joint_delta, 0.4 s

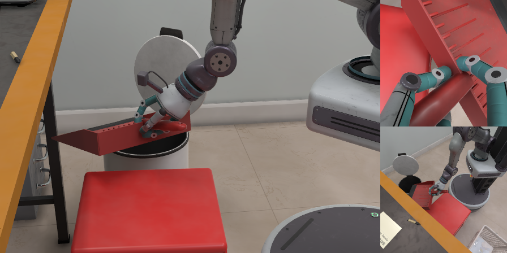R joints -34 55 121 -39 103, 447 261 544, 57 38 -73, 41 -90 -15, 7, tips 0 2 119, 17 10 122, -8 4 123. Torso joints 340. Camera -274 1032 1070, 55 -71 -44, -79 -61 0

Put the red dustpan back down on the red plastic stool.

R417532583338388493t500509494i488493493m513493492
